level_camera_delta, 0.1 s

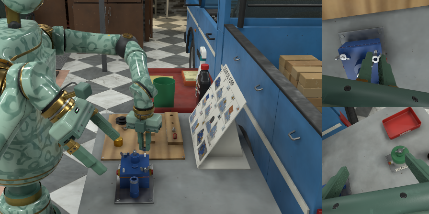R -110 418 718, 68 73 0, -12 12 -99, 110. L -48 667 1175, 2 100 2, 95 -1 -31, 13. Base. Camera 763, 0 40 92, 100 -1 0

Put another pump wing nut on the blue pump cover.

R500500500 L500501500500500500487
